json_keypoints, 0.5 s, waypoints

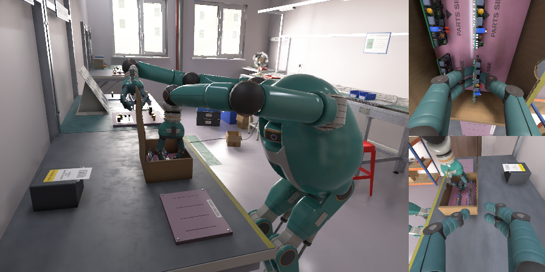R 656 -200 194, 0 82 -57, 100 0 1, 26, tips 0 -22 145, 12 21 146, -12 21 146. L 568 45 38, 9 13 -99, -100 3 -9, 5, tips 0 12 145, 12 -11 146, -12 -11 147. Base. Camera 758 954 440, -31 -90 -31, -95 32 4
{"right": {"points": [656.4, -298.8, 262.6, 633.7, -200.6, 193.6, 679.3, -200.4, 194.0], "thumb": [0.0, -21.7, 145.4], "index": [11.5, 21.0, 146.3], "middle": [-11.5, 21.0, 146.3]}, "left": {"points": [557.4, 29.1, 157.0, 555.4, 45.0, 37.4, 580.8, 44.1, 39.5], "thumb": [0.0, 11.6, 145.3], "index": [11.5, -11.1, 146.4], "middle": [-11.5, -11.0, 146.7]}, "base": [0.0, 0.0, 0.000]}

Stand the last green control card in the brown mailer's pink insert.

{"right": {"points": [656.4, -298.8, 262.6, 633.5, -200.6, 193.6, 679.5, -200.4, 194.0], "thumb": [0.0, -21.6, 145.5], "index": [11.5, 21.4, 146.4], "middle": [-11.5, 21.4, 146.4]}, "left": {"points": [558.6, 41.2, 153.2, 558.9, 45.3, 32.9, 578.8, 44.8, 34.6], "thumb": [0.0, -0.9, 139.6], "index": [11.5, -2.2, 142.6], "middle": [-11.5, -1.1, 142.8]}, "base": [0.2, -0.2, 0.000]}
